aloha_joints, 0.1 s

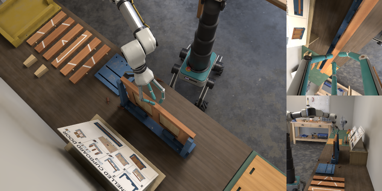R joints 106 31 -109 90 108 -52 -111, 701 -29 1164, 21 41 -89, -95 29 -9, 24, tips 0 -11 200, 19 11 199, -19 11 199. Torso joints 519. Base. Camera 1042 177 2255, -29 -23 -93, -45 89 -8
[1.842, 0.541, -1.911, 1.567, 1.877, -0.909, -1.932, 0.14, 0.000, -0.011, 0.200, 0.019, 0.011, 0.199, -0.019, 0.011, 0.199, 0.519, 0.000, 0.000, 0.000]

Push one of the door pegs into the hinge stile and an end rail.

[1.857, 0.570, -1.923, 1.601, 1.879, -0.910, -1.861, 0.14, 0.000, -0.011, 0.199, 0.019, 0.011, 0.199, -0.019, 0.011, 0.200, 0.519, 0.000, 0.000, 0.000]
